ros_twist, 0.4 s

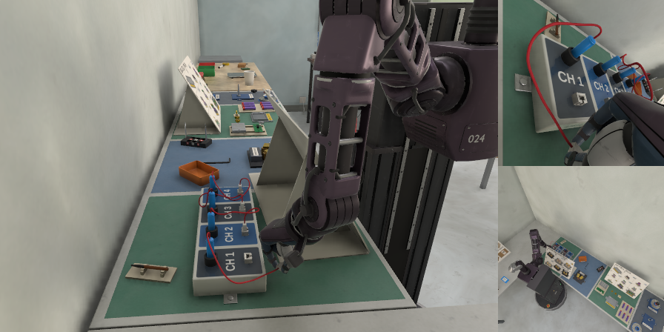R 171 -458 38, -10 16 -98, -85 -52 0, 1, tips 13 29 104, 13 49 106, 6 37 57, -8 34 52, -17 33 47. Base. Camera 637 -637 460, -88 23 -41, 26 97 0

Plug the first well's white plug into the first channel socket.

twist: {linear: {x: 0.023, y: -0.060, z: 0.058}, angular: {x: 0.19, y: -0.06, z: 0.95}}
gripper: {position: 0.000}
thumb: {thumb_x: 0.000, thumb_y: 0.009, thumb_z: -0.005}
index: {index_x: 0.001, index_y: -0.008, index_z: -0.006}
middle: {middle_x: 0.000, middle_y: 0.000, middle_z: -0.008}
ring: {ring_x: 0.000, ring_y: 0.000, ring_z: -0.006}
little: {little_x: -0.002, little_y: 0.000, little_z: -0.007}
cmd_vel: {linear: {x: 0.000, y: 0.000}, angular: {z: 0.000}}
